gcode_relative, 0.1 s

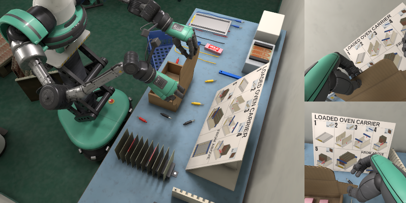R 676 -144 209, 13 47 -87, 96 -28 0, 30, tips 15 24 124, 24 69 126, 6 70 125, -10 40 66, -22 39 60. L 673 2 256, 39 -1 -92, -92 0 -39, 2, tips 15 -37 124, 23 -55 126, 7 -54 126, -10 -40 66, -21 -39 59. Base. Camera 862 -693 961, -26 51 -82, 90 42 -3

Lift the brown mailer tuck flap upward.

T1 G91 G1 X0.0 Y0.0 Z0.0 A0.0 B0.0 C0.0 S30.2
T2 G91 G1 X0.0 Y0.0 Z0.0 A0.0 B0.0 C0.0 S0.3
T2 M100 (thumb) 0.0 -5.0 -0.5
T2 M100 (index) 0.1 -2.7 -0.8
T2 M100 (middle) -0.8 3.0 -0.2
